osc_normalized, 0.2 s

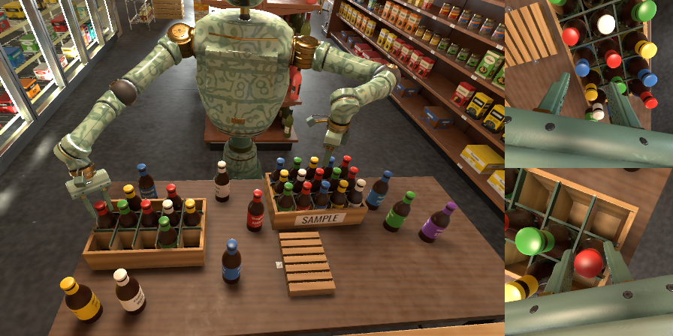R 630 -375 182, 30 28 -91, 69 -72 0, 41. L 402 341 312, 0 0 -100, -95 30 0, 52. Base. Camera 1156 114 898, -75 -3 -66, -9 99 6

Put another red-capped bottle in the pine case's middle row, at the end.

[-0.004, 0.001, -0.004, 0.000, 0.000, 0.000, 0.06, 0.000, 0.000, 0.000, 0.000, 0.000, 0.000, 0.05, 0.000, 0.000, 0.000]
